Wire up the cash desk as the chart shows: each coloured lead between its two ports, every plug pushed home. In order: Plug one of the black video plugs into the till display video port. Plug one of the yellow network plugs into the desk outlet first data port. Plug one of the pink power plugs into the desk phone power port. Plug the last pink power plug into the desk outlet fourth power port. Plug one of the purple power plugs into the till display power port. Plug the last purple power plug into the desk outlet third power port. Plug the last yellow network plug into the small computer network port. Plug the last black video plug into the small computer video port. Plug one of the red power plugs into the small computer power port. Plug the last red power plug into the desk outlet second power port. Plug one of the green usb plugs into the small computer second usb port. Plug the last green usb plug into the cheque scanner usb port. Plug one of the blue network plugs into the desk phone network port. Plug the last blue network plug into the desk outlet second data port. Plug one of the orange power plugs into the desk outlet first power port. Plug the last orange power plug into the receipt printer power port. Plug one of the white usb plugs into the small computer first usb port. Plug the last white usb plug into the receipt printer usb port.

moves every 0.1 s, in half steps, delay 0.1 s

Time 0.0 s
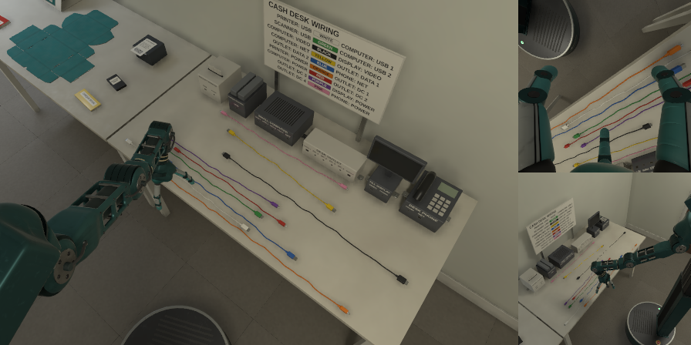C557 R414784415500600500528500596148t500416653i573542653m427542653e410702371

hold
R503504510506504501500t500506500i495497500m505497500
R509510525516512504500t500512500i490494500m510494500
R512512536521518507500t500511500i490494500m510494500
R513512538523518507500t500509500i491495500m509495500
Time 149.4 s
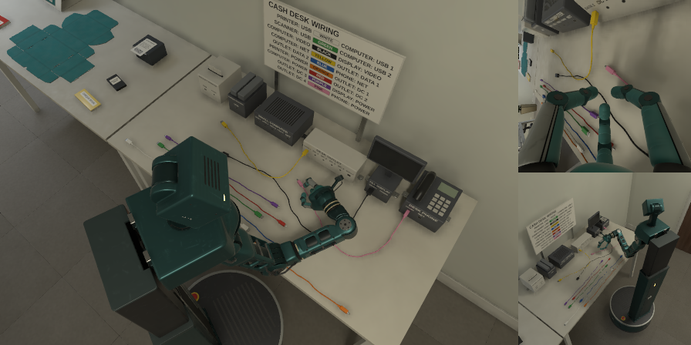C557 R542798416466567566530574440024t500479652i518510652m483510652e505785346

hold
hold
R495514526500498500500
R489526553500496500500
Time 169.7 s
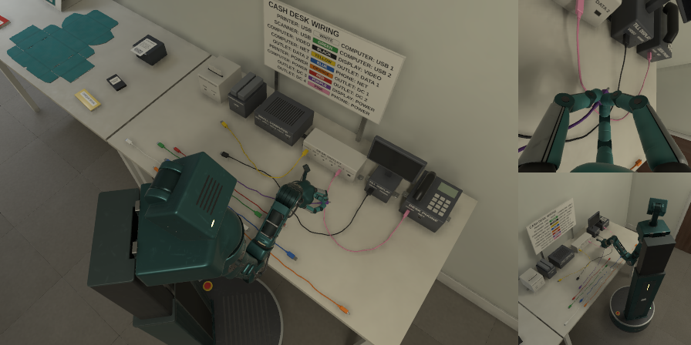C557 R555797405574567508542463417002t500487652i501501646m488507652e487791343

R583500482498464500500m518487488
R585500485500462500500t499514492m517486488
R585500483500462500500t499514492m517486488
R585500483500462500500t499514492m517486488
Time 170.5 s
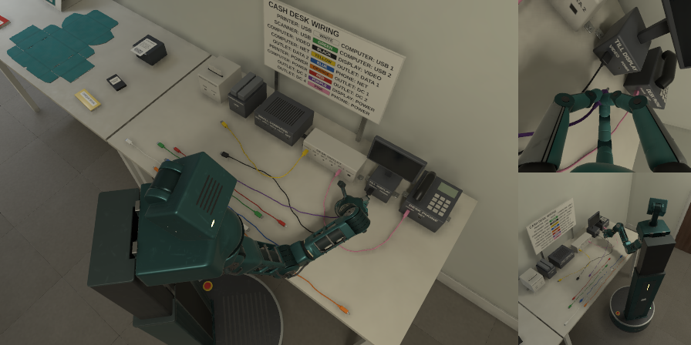C557 R590798399559567545579463451002t500487652i501501646m488507652e514781343

R570530523500466500500t499517491i494497496m521484485
R550534533500478500500t499519489i492495494m523482483
R532532532500490500500t499520488i491495493m524482481
R515522524t499520488m523482481
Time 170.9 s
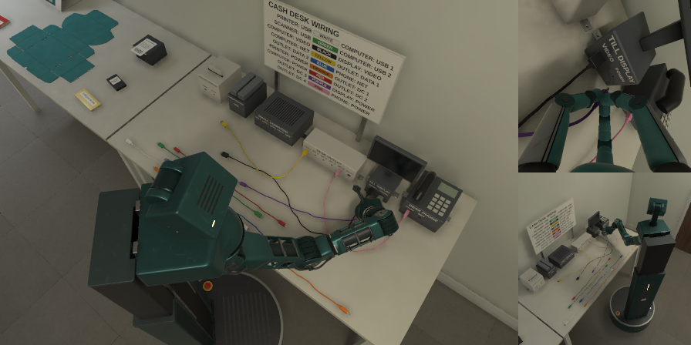C557 R605804404547567558588463471001t500488652i501501646m488507652e531769345

R507510511t499520488m523482481
Rt499517490i494497496m520483484
R500502500t499514492i498499499m517485488
Rt499514492m517485488
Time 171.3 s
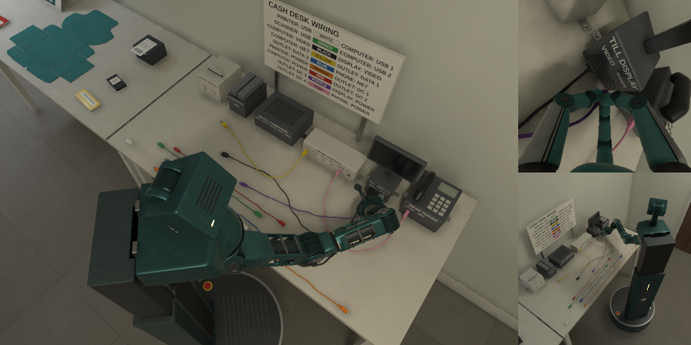C557 R607806407546567558589463472001t500488652i501501646m488507652e533766347

Rt499515492m517485488
Rt499515492m517485487
R500500500t499515492i499499499m517485487
Rt499515492m517485487
Rt499515492m517484488
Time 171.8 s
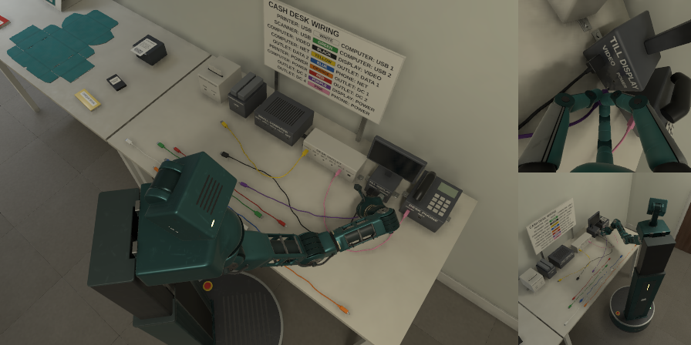C557 R607806407546567558589463472002t500487652i502501646m488507652e533766347

Rt499515492i499499500m517484487
Rt499515492m517484487
R503500506507500495500t499515492m517484487
R504500513513502490500t499515492m517484487
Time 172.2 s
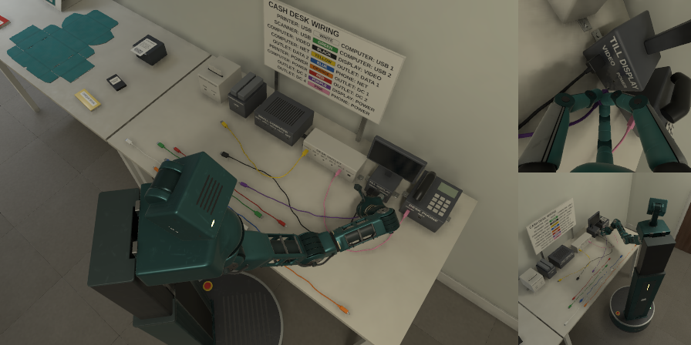C557 R607806407547566558588463472002t500487652i502501646m488507652e533766347

R504500513t499515492m517484487
R505498509504500497500t499515492m517484487
R505500507t499515492m517484487
R505502505t499515492m517484487
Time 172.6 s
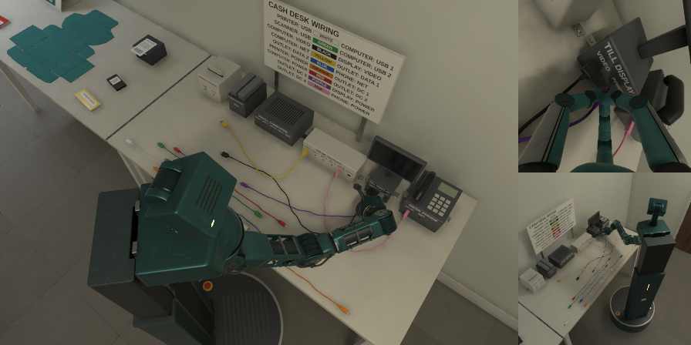C557 R608806409550561562586461469002t500487652i502501647m488507652e532767347

R505498507t499515492m517484487
R505498507t499515491i499499500m517484487
R505500505t499516491i498498499m518483486
R505500507t499518490i495497497m520482484
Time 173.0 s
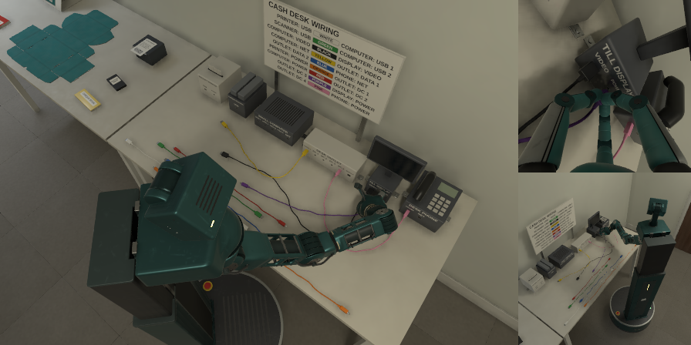C557 R609806410550561562587461469002t500487652i502501647m488507652e533766347

Rt499520488i493496495m522481482
Rt499521487i492495494m523480480
Rt499520488m523480481
Rt499520489m522480482
Rt499524484i488493491m527478476
Rt499533475i477487479m537474461
R503504504t499534473i476486476m538473458
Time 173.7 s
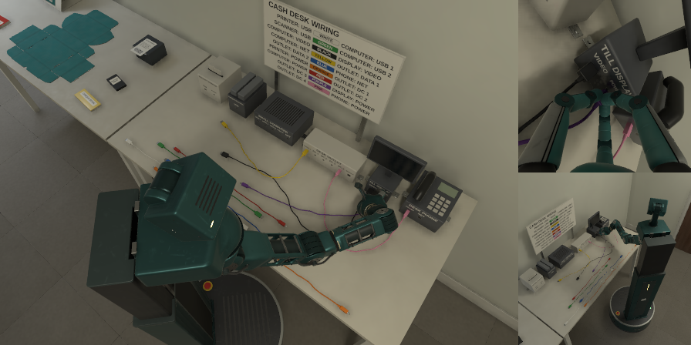C557 R609806410550561562587461469001t500488652i502501646m489507652e533765348

R505504507t499534474m539473458
R507506511t499534474i477486477m539473458
R508506513t499533475i477487478m539473458
R510506515t499533475m539473458
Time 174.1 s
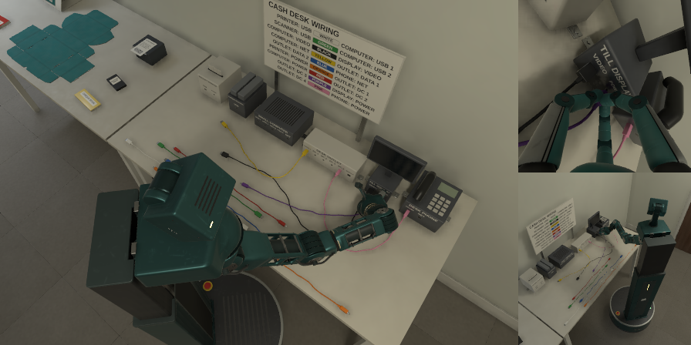C557 R609806411550561562587461469000t500489651i501500645m489507652e534765348

R512508516t499533475i478487479m539473458
R512508518t499533475m539473457
R514506518t500532476i474485473m540477460
hold
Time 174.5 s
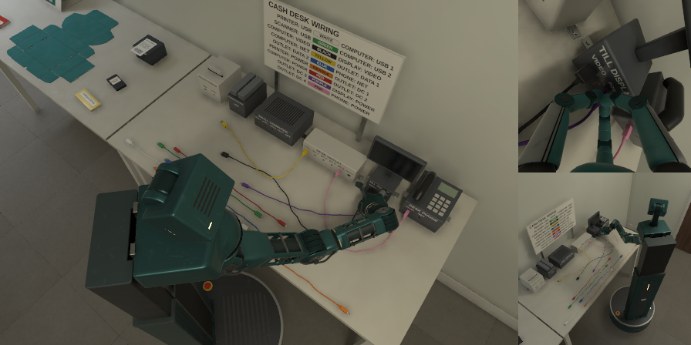C557 R610806411550561562587461469000t500488651i500500645m489507652e535763349

hold
R507508509
Ri480488477m538478461
hold
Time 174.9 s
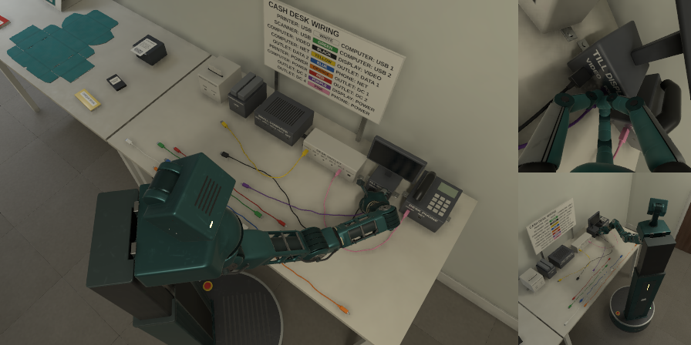C557 R611805413550560562586460469001t500489650i495497642m490506651e536762350

Rt500500503i510506511m498501502
R501514504i511506511
Rt500502502i510506510m498501501
R500510500t500499499i515509506
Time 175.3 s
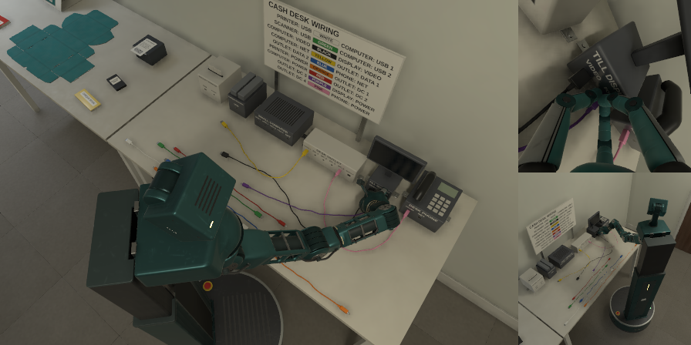C557 R612806414550560562586460469003t500486654i500500649m487508653e536762350

R498500498t500495498i518510503m497502499
R498492498t500494498i520511503
R500488500i519511504m497502499
Rt500499500i519511505m499501500
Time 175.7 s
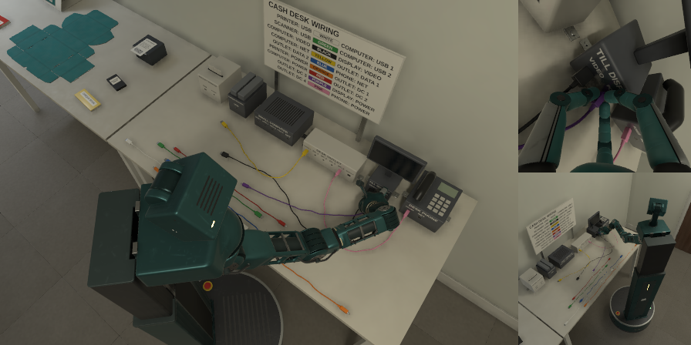C557 R611806413550561562587461469012t500482652i507504649m485509653e535763349

R503494506i518510505
R505494507i517510505
R503494504t500501500i517510505
R500494502
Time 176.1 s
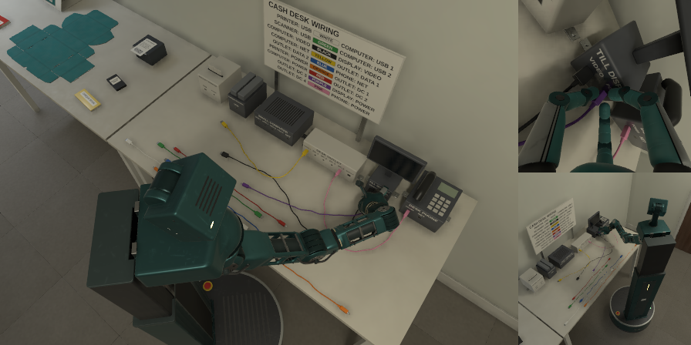C557 R610805412550560562586461469019t500481652i514508650m484509653e535764349

R493492491i515509505
R482486480i514508505
R474482468i511506505
R467482461i501500502
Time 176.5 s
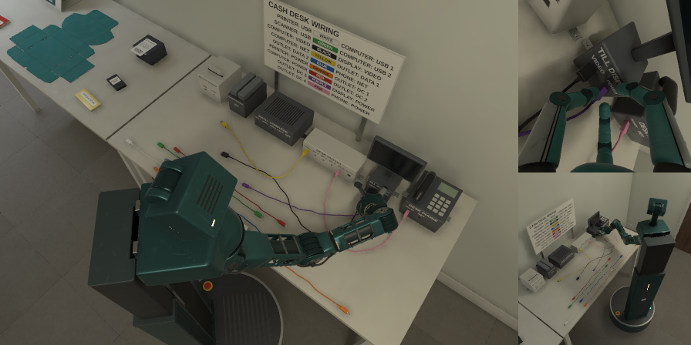C557 R608803409550560562586461469029t500482652i527516655m484509653e532767347

R470478468i490494498
R474478483i487493497
R485486494i490494497
hold
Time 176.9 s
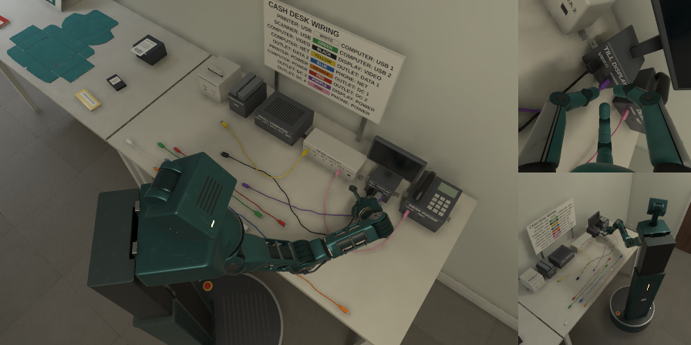C557 R602798404550560562586461469023t500482652i519511654m484509653e527772344

R500500500
hold
R504500502t500499500
R514510514496500503500
R529522526493500505500
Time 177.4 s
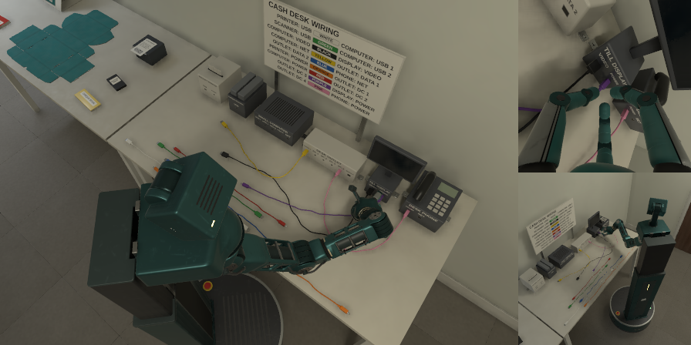C557 R602798404550561562586461469021t500482652i516509653m484509653e527773343

R536528533491500507500
R534528531491500507500
R525524523
R514522514
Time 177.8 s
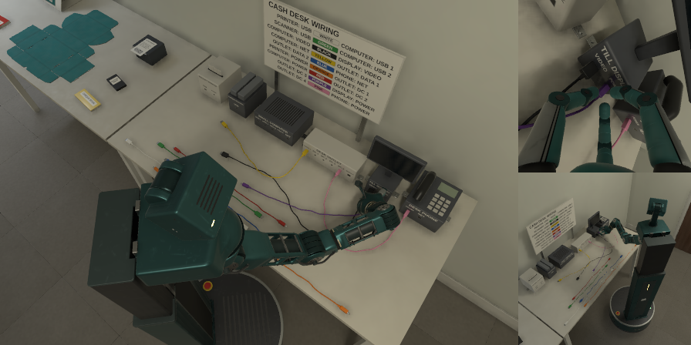C557 R608804410547566558588463471021t500481652i516509653m484509653e535764349

R505514507
R503508506i502501501
Ri503502501
Ri504502501
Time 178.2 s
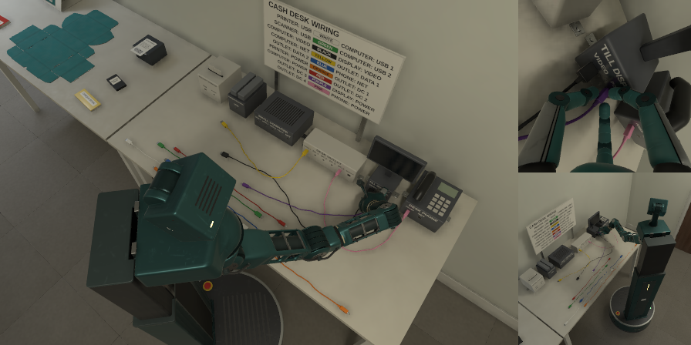C557 R610807411547567558588463471019t500481652i514508652m484509653e537761350

Rt500502500i500500501m503499500
Rt500505500i498499501m504497500
Rm505497500
Rt500505500i497498501m505497500
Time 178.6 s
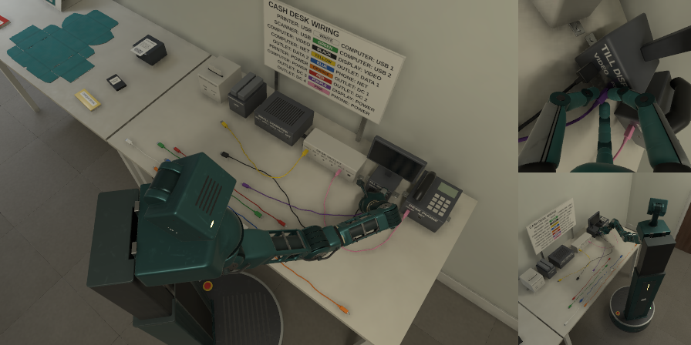C557 R610807411547566558588463471017t500482652i512507651m485509653e537761350

Rt500499500i497498501m501500500
R500500500t500504498i497498498m506497497
Rt500513493i487492490m517490489
Rt500520489i478488483m525485482
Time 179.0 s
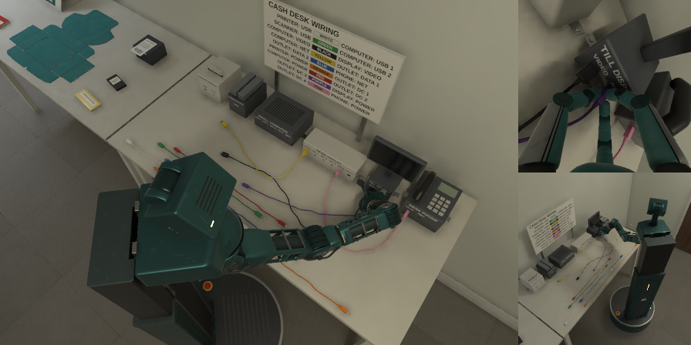C557 R610807412547567558588463471011t500484653i509505653m487508654e537761350

R500502498t500517491i482490487m521488485
Rt500518490i483490488m523486483
R500504498498500502500t500520489i481489487m526485481
Rt500521488i480489486m527484480
